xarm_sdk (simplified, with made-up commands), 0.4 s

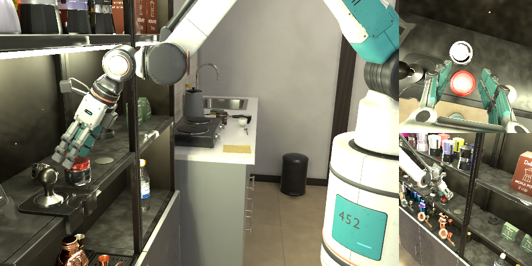R 635 -453 74, 38 -36 -85, -69 -72 0, 67. Camera 867 390 350, -56 -78 -27, -81 58 1
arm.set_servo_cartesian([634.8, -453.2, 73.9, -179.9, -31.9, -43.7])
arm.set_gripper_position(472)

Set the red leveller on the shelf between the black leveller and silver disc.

arm.set_servo_cartesian([635.1, -453.5, 74.1, -179.9, -31.9, -43.7])
arm.set_gripper_position(366)
